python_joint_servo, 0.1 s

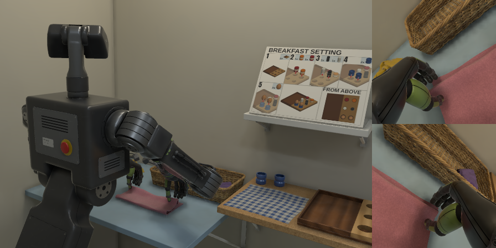R joints 48 21 -76 95 18 -78 72, 487 -29 41, -4 1 -100, 100 1 -4, 36, tips 15 21 124, 21 72 125, 4 72 125, -13 73 122, -27 75 109. L joints 21 33 -36 103 18 -72 40, 490 194 40, -3 -1 -100, -100 1 3, 36, tips 15 -21 125, 21 -72 125, 4 -72 125, -12 -73 121, -28 -75 109. Torso joints 474. Base. Camera -708 -872 707, 81 53 -23, 55 -83 2
right.servo_j([0.830, 0.367, -1.318, 1.662, 0.313, -1.356, 1.255])
right.gripper.move(0.036)
right.move_thumb(0.015, 0.021, 0.124)
right.move_index(0.021, 0.072, 0.125)
right.move_middle(0.004, 0.072, 0.125)
right.move_ring(-0.013, 0.073, 0.122)
right.move_little(-0.027, 0.075, 0.109)
left.servo_j([0.371, 0.573, -0.635, 1.804, 0.309, -1.256, 0.690])
left.gripper.move(0.036)
left.move_thumb(0.015, -0.021, 0.125)
left.move_index(0.021, -0.072, 0.125)
left.move_middle(0.004, -0.072, 0.125)
left.move_ring(-0.012, -0.073, 0.121)
left.move_little(-0.028, -0.075, 0.109)
torso.move(0.474)
base.move(0.000, 0.000, 0.000)

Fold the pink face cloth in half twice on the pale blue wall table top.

right.servo_j([0.840, 0.370, -1.338, 1.653, 0.318, -1.341, 1.268])
right.gripper.move(0.037)
right.move_middle(0.004, 0.073, 0.126)
left.servo_j([0.370, 0.571, -0.637, 1.797, 0.305, -1.248, 0.689])
left.move_index(0.021, -0.073, 0.126)
left.move_little(-0.028, -0.074, 0.109)
torso.move(0.472)
